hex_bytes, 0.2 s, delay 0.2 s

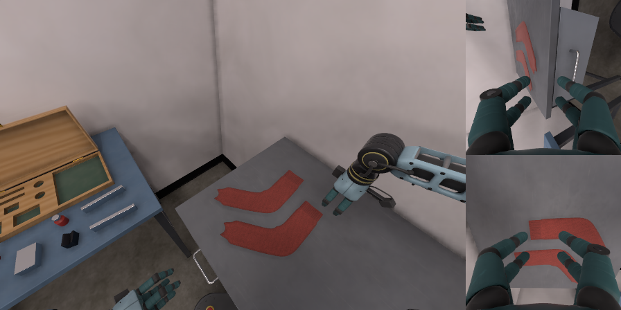R 315 508 257, 0 100 0, -76 0 -64, 45, tips 18 -31 131, 19 31 131, -19 31 131, -19 -31 131. L -176 618 61, 67 47 57, -36 88 -30, 40, tips 19 28 131, 19 -27 131, -19 -28 131, -19 28 131. Base. Head 0 49. Camera 899, 0 75 66, 100 0 0

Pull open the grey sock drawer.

80280092880080080097B80080080080080080080080080080080080080290A88C800800800A45800800800800800800800800800800800800800800800800800
